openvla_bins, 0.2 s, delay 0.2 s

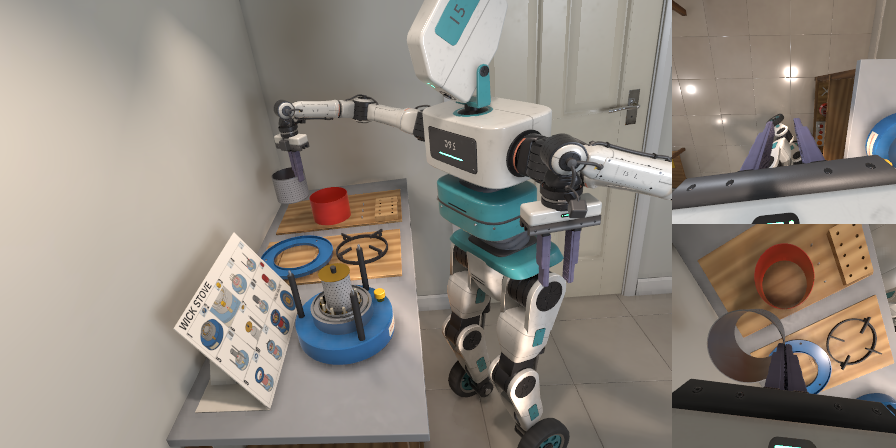R -136 -174 1657, 17 87 46, 75 19 -64, 2. L 440 105 884, 18 87 45, -98 17 6, 37. Base. Camera 829, -18 -87 -45

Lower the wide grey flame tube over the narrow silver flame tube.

139 137 86 127 122 127 0 128 128 128 128 128 128 73 128 128 128
